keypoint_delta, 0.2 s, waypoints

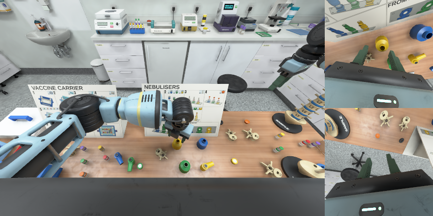R 524 318 397, -1 100 0, -91 0 -41, 43. L 69 498 228, 0 100 0, 88 0 -48, 59. Base. Head 0 50. Camera 592, 0 77 64, 100 0 0

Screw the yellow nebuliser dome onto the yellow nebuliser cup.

R501514499 L506499497500501499501501501 B500500500
